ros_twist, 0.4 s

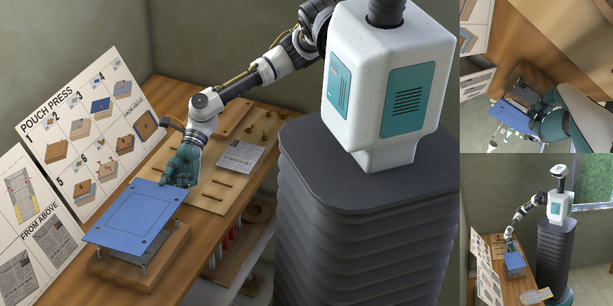R 373 -273 900, 66 71 22, 12 19 -97, 0, tips 15 39 124, 24 52 125, 5 52 125, -10 43 56, -22 42 51. Base. Camera 603 937 2001, -24 -73 -63, -94 33 -1

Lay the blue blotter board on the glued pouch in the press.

twist: {linear: {x: 0.000, y: 0.013, z: -0.088}, angular: {x: -0.03, y: -0.06, z: -0.06}}
gripper: {position: 0.000}
thumb: {thumb_x: 0.000, thumb_y: 0.000, thumb_z: 0.000}
index: {index_x: 0.000, index_y: 0.000, index_z: 0.000}
middle: {middle_x: 0.000, middle_y: 0.000, middle_z: 0.000}
ring: {ring_x: 0.000, ring_y: 0.000, ring_z: 0.000}
little: {little_x: 0.000, little_y: 0.000, little_z: 0.000}
cmd_vel: {linear: {x: 0.000, y: 0.000}, angular: {z: 0.000}}
